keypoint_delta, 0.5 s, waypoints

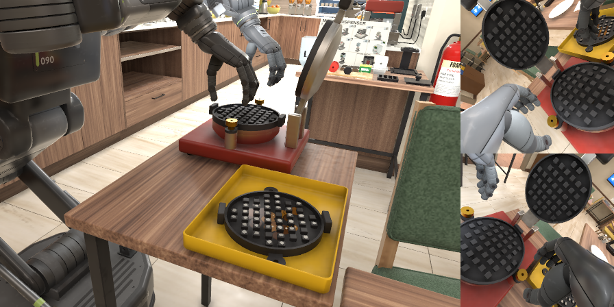R 8 197 731, 0 100 1, 99 0 -10, 54, tips 15 12 125, 21 82 126, 4 81 126, -12 82 122, -27 84 110. L 92 198 933, 0 100 0, -78 0 63, 56, tips 15 -12 125, 21 -83 126, 4 -83 125, -13 -83 122, -28 -85 109. Base. Camera 1116, 2 42 91, 100 -5 0

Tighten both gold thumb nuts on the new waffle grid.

R427449479493499501505499500t500497500i499503500m500503500r500503500l500502499 L463449566496499503503500497t500502500i500498500m500498500r500498500l500499500
